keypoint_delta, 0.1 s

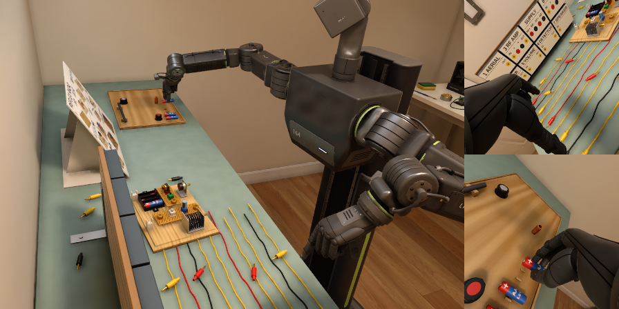R -230 607 1550, 0 100 -1, -36 1 93, 9, tips 12 28 104, 20 49 106, 5 51 105, -8 35 47, -18 35 43. L 221 498 539, 0 100 0, 100 0 9, 60, tips 13 11 103, 13 -88 104, 5 -36 62, -9 -33 56, -18 -33 51. Base. Camera 679, 4 48 88, 100 -8 0

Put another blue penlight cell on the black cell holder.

R500483500497499509504499491t502511496i498493498m500495498r500499501l500500500 L500500500505500500496500500t501499500i500499500m500500501r500500500l500500500 B500500500
